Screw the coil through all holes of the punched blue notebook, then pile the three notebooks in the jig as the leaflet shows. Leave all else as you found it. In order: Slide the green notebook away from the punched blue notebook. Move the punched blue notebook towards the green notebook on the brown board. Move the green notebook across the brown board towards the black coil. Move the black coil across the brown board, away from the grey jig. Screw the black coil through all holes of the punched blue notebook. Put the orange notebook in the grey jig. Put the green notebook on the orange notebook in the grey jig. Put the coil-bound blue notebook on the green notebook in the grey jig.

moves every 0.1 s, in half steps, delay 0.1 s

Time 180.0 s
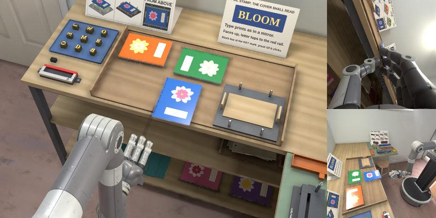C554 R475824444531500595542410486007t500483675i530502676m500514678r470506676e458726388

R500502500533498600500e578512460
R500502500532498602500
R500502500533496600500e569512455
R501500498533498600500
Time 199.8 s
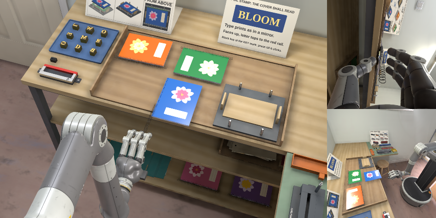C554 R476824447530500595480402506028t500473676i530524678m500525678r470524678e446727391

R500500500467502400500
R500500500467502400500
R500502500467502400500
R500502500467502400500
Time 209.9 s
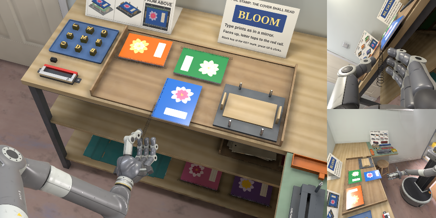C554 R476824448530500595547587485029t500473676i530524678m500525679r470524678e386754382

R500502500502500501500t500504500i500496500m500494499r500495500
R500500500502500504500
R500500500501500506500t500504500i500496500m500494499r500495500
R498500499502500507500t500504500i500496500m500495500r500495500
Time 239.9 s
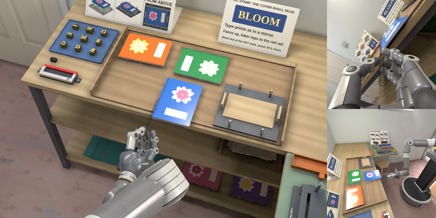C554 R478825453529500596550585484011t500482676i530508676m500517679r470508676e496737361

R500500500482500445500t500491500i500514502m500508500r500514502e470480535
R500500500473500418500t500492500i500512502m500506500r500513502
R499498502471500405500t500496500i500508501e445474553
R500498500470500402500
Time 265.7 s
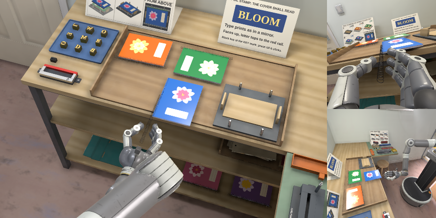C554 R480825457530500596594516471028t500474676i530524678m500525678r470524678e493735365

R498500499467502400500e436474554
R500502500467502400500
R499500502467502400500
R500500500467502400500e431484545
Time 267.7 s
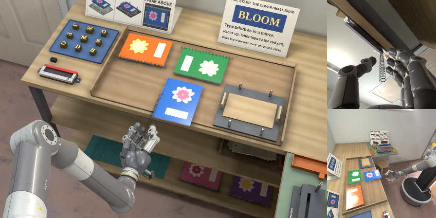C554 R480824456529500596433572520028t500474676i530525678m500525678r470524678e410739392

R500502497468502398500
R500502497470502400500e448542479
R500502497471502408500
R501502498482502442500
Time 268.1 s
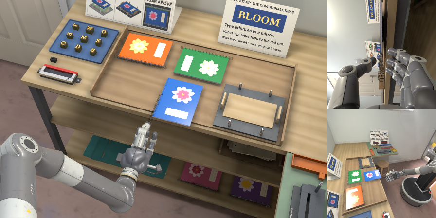C554 R480824456529500596503600499028t500474676i530525678m500525678r470524678e397748388

hold
hold
R500500500500500500500
R498500499
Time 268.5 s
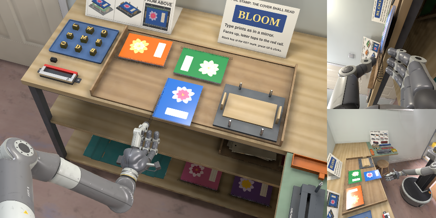C554 R480824456530500595520598494028t500474676i530525678m500525678r470524678e393751386

Rt500504500i500496500m500495500r500496500
R501500498500500503500t500505500i500495500m500494500r500495500
R500500500t500505500i500495500m500494500r500495500
R500500500500500503500t500505500i500495500m500494500r500495500
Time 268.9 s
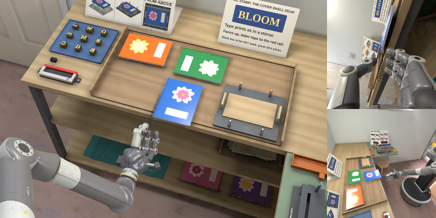C554 R480824456530500595519598494021t500477676i530521678m500521678r470521678e393751386

R500500500502500507500t500505500i500495500m500494500r500495500
R500500500506500515500t500505500i500495500m500494500r500495500
R500500500509500527500t500505500i500495500m500494500r500495500
R500500500518500558500t500501500i500495500m500497500r500495500e530470516
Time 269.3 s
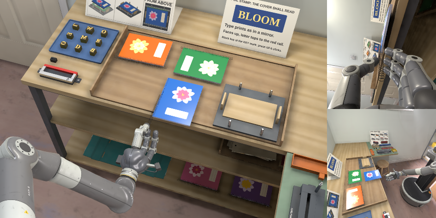C554 R480824456530500595511599497010t500481676i530516678m500515679r470515678e394751386

R502500501527500588500i500495500m500499499r500495500
R502500501531500599500t500499500i500495500r500494500
R502500501533500600500i500495500r500495500
R502498501532498602500t500503499i500499499m500497499r500499499e568458518
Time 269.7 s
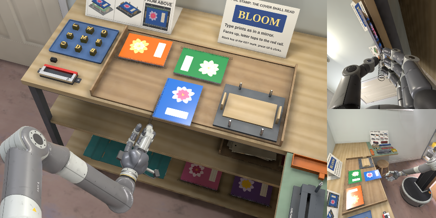C554 R480825456530500595448584517010t500481676i530510678m500515679r470509678e402744390

R502498501532498602500t500507498i500499499m500495499r500499499
R502500501533500600500t500511496i500498498m500493498r500498498
R499500502533498600500
R502500501532498602500t500509496i500497499m500491497r500497499
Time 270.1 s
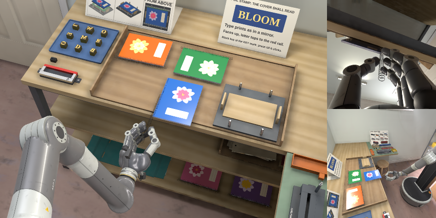C554 R480825456531500595406518530008t500484676i530508677m500515679r470507677e417735393

R503500500532498602500
R500498500533498600500t500508497
R502500501533498600500
R502500501532498602500
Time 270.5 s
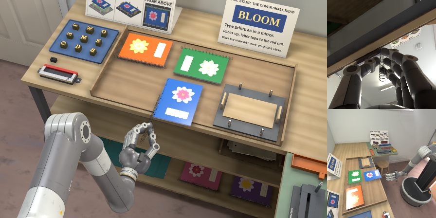C554 R480824457530499595424440524007t500484675i530506676m500515679r470505676e434729393

R502500501532498602500
R502500501532498602500
R500502500533498600500
R501502498533498600500
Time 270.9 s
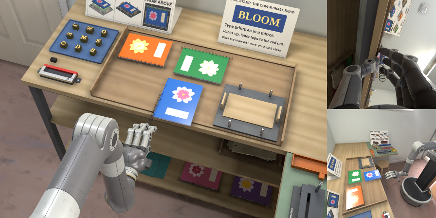C554 R480824457531500595490401503007t500484675i530506676m500515679r470505676e453726389

R501502498532498602500
R500502500532498602500e573506463
R500502500532498602500
R500502500533496600500
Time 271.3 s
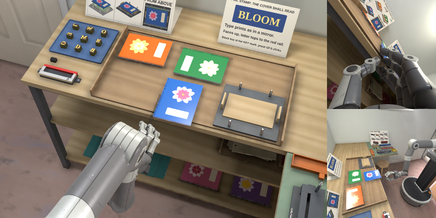C554 R480824457531500595562424479007t500484675i530506676m500515679r470505676e471727382

R501500498533498600500e564520454
R501502498532498602500
R499502502532496602500
R500502500533498600500e550532450
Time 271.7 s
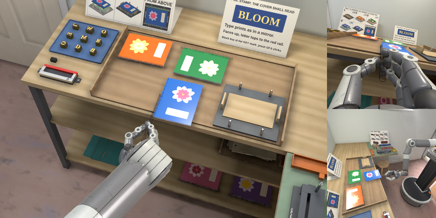C554 R480824457531500595595497469007t500484675i530506676m500515679r470505676e486731371

R500502500533498600500
R498502499533498600500
R500502497533498600500e543538442
R500502500533498600500m500489496
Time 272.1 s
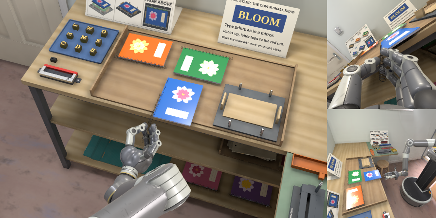C554 R480824457531500595568570478007t500484675i530506676m500515679r470505676e497739359

R499502502531498593500
R500500500520498559500e516524467
R500500497
hold
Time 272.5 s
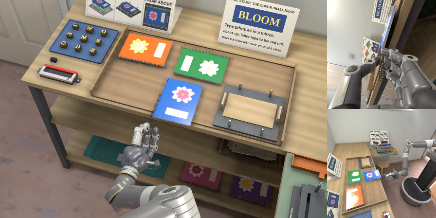C554 R480824458531500595520598494007t500484675i530506676m500515679r470505676e504748348

hold
hold
Rt500506498m500492497e503506492
Rt500502499m500497499
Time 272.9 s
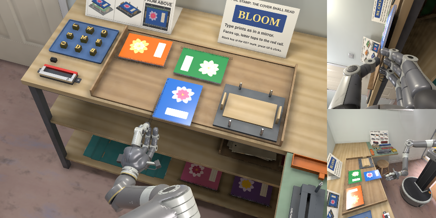C554 R480824458530500595520598494007t500484675i530506676m500515679r470505676e504747348

R501500498498500496500t500499500i500501500m500501500r500501500e506510487
R500500500496500492500t500498500i500503500m500502500r500503500e506510487
R500500500496500486500t500497500i500504500m500503500r500504500
R500500500491500473500t500496500i500505500m500504500r500505500
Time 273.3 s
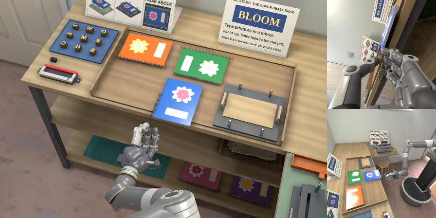C554 R480824457530501595524597492011t500482676i530507676m500517679r470506676e505749346

R500500500482500442500t500489500i500515501m500509499r500516501e483470538
R498500499472500414500m500507499
R500500500469500401500t500493500i500512501m500504499r500513501e467456558
R500500500468500398500t500498500i500506501r500506501
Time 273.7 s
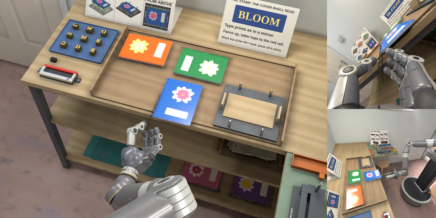C554 R480824457530500595568570479027t500474676i530520677m500524678r470520677e501743353

R500500500468500398500i500503501r500503501e453462562
R498500499467502400500t500501500
R497498500468502398500
R500500500468502398500e441470555
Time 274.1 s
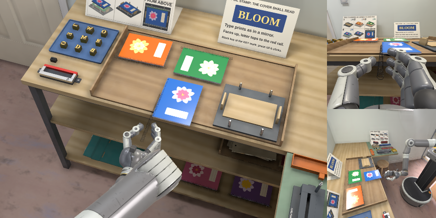C554 R480824457529500596596496471028t500473676i530524678m500525678r470524678e492735366

R500500500467502400500
R499500502467502400500
R500500500467502400500e431482548
R501500498468502398500
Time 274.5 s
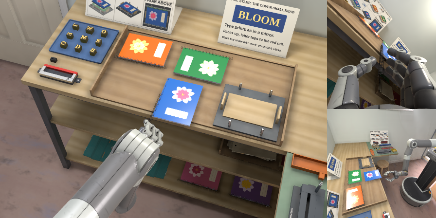C554 R480824457529500596562424481028t500473676i530524678m500525678r470524678e479729377

R498500499468502398500
R498500499468502398500e421494539
R498500499467502400500
R498500499467502400500
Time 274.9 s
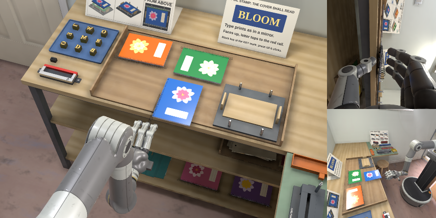C554 R480824457529500596489401503028t500473676i530524678m500525678r470524678e462726386

R501502498469502401500
R500502500470502400500
R498502499468502398500e411516519
R498500499468504398500
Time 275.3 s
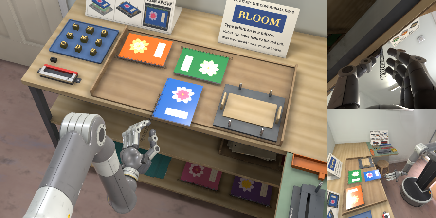C554 R480824457528500596423440523028t500473676i530524678m500525678r470524678e445727392

R500500497468504398500
R500502497469502401500
R498502499469502401500
R500502497468502398500
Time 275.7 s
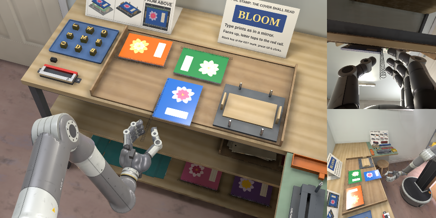C554 R480824456529500596406518528028t500473676i530524678m500525678r470524678e425732394

R500502497468502398500
R500502497469502401500
R501502498469502401500
R501502498468502398500
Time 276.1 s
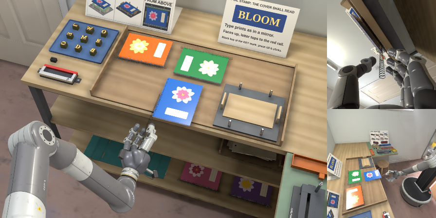C554 R480824456529500596448584515028t500473676i530524678m500525678r470524678e409740392

R500502497468502398500e444538481
R500500497472502406500
R500500497482502442500
hold
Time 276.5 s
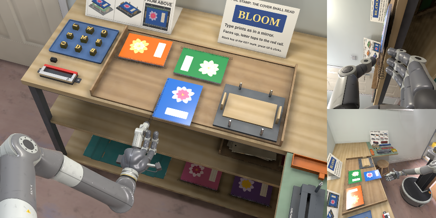C554 R480824456529500596517598495028t500473676i530524678m500525678r470524678e396749387

hold
hold
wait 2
Rt500505500i500495500m500495500r500495500
R502500501502500501500
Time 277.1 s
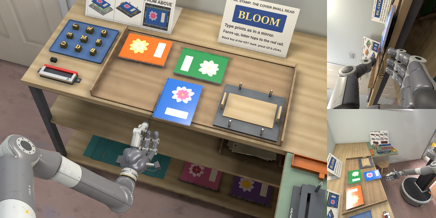C554 R480824456530500595520598494028t500473676i530524678m500525678r470524678e395749387

R500500500502500504500t500505500r500495500
R500500500502500507500t500505500i500495500m500495500r500495500
R500500500504500514500t500505500i500495500m500495500r500495500
R500500500509500527500t500505500i500495500m500495500r500495500
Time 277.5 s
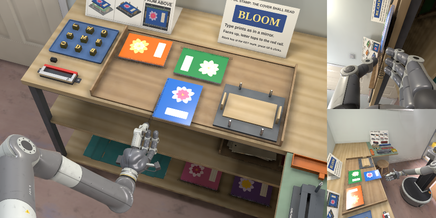C554 R480824456530500595517598495018t500478676i530519678m500519678r470519678e395749387

R500500500518500558500t500505500i500495500m500495500r500495500e536472516
R500500500527500588500t500505500i500495500m500495500r500495500
R502500501531500599500t500500499i500495500m500500499r500495500
R502500501533498600500t500499500i500495500r500495500
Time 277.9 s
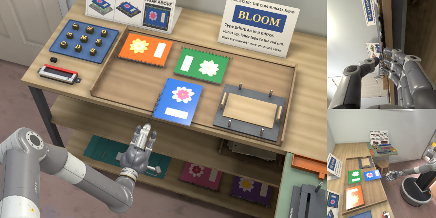C554 R480824456530500595474596508009t500483676i530513678m500515679r470513678e402744390

R502500501533498600500i500495500m500500499r500495500
R502500501532498602500t500506498i500499499m500496499r500499499e570460512
R500498503532498602500t500509497i500499498m500494499r500499498
R502498501532498602500t500512496i500498498m500493498r500498498
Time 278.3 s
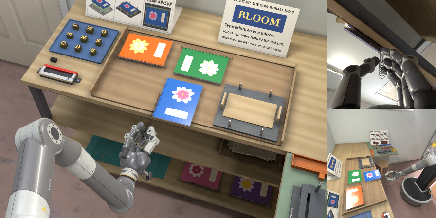C554 R480825456530500595415546527010t500482676i530508678m500516678r470508678e416736393

R500500500532500602500m500492498
R500500500531500599500t500508497i500499500
R502500501533498600500m500490497
R502498501532498602500
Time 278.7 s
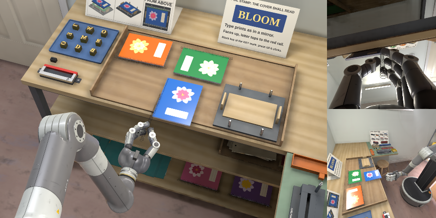C554 R480825456531500595410467529007t500486675i530507676m500517679r470506676e432729393

R502500501532498602500
R500500500533498600500
R501500498533498600500
R503500500532498602500
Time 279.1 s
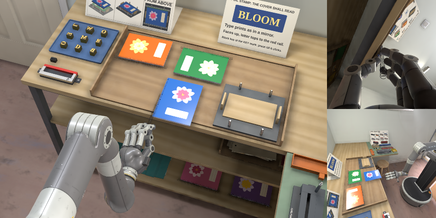C554 R480824457531500595462408512007t500486675i530507676m500517679r470506676e452726390

R502502501532498602500
R500502500533498600500
R500502500533498600500
R500502500532496602500e565514460
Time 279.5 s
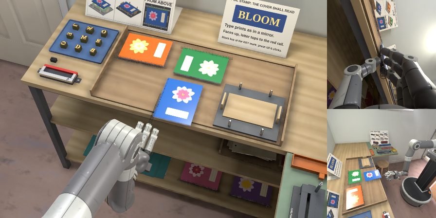C554 R480824457531500595537408487007t500486675i530507676m500517679r470506676e470727382

R500500500532496602500
R500502500533498600500
R501502498533498600500e562526447
R501502498532498602500
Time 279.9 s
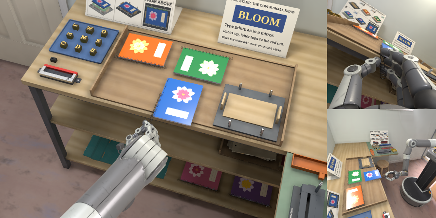C554 R480824457531500595589466471007t500486675i530507676m500517679r470506676e485731372

R498502499532498602500e549528447
R498502499533498600500
R500502500533498600500
R500502500533498600500e538540443
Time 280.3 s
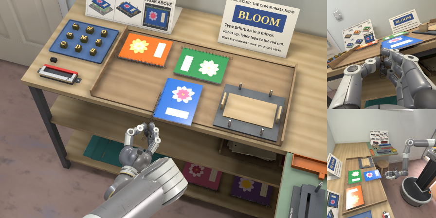C554 R480824457531500595585546473007t500486675i530507676m500517679r470506676e497738360

R498502499533498600500
R498502499531498593500
R500500500519498556500m500489496e515526466
R500500500506498518500
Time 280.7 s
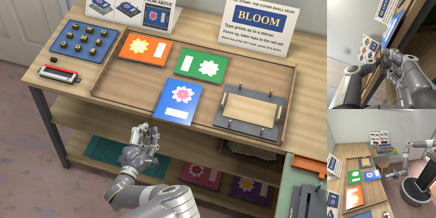C554 R480824458531500595528596491007t500486675i530507676m500517679r470506676e504749347

R497502500
hold
Rt500505498m500492497
Rt500502499m500497499
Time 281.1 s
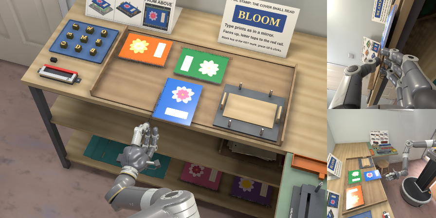C554 R480824458530500595520598494007t500486675i530507676m500516678r470506676e505749346

Rt500499500i500501500m500501500r500501500
R500500500498500496500t500498500i500503500m500502500r500503500
R500500500496500492500t500497500i500504500m500503500r500504500
R500500500496500486500t500496500i500505500m500504500r500505500
R500500500493500474500t500489500i500514501m500509500r500514501
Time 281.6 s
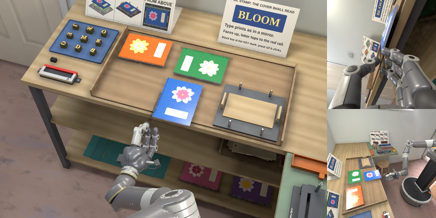C554 R480824458530500595524597492012t500483676i530509676m500519679r470508676e505749346

R500500500482500442500i500513501m500506499r500514501e483470538
R498502499472500414500t500493500i500511501m500503499r500512501
R497500500469500401500r500506501e464456561
R500500500468500398500i500503501
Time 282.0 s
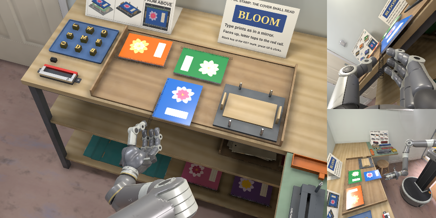C554 R480824457529500596561577481027t500474676i530522677m500525678r470522677e501743354

R500498500467502397500
R500498500468502398500e448466559
R500500500467502400500
R500500500467502400500
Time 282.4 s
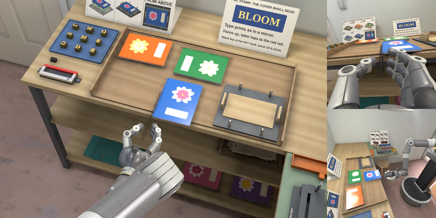C554 R480824457529500596596506471028t500473676i530524678m500525678r470524678e491734366

R498502499468502398500e439474551
R498502499468502398500
R500500500468502398500
R500498500467502400500e427480544
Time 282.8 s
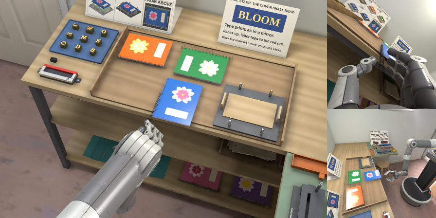C554 R480825457529500596569431479028t500473676i530525678m500525678r470524678e478729377

R498500499467502400500
R498500499468502398500e418496539
R500502500467502400500
R500500500469502401500
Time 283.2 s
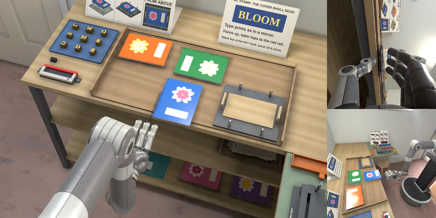C554 R480824457529500596498400500028t500473676i530525678m500525678r470524678e461726386

R498502499470502400500
R498502499468502398500
R498502499467504400500
R500500497467504400500
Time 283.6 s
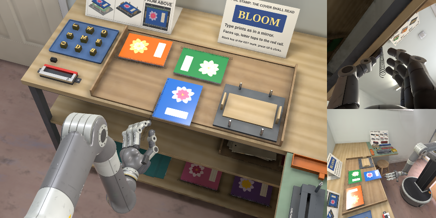C554 R480824457529500596429433521028t500473676i530525678m500525678r470524678e443727392

R500500497468502398500
R500502497468502398500
R498502499469502401500
R498502499467502400500
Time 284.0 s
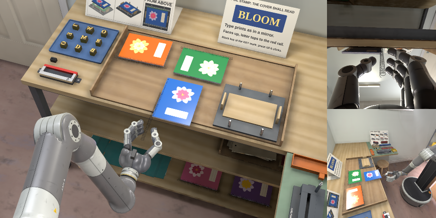C554 R480824457529500596405508529028t500473676i530525678m500525678r470524678e425732394

R500502497468502398500
R500502497470502400500
R501502498469502401500
R501502498467502400500
